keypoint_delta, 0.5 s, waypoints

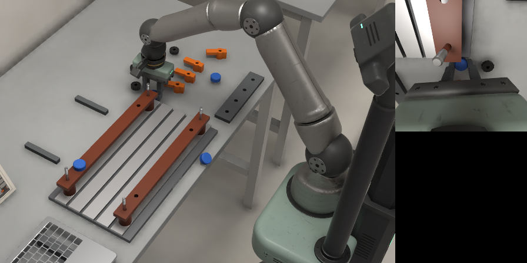R -63 1337 1407, 0 100 0, -91 0 42, 31. Base. Camera 1349, 4 73 68, 100 -5 0

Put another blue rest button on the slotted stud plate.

R500462499496499502505499499 B500500500
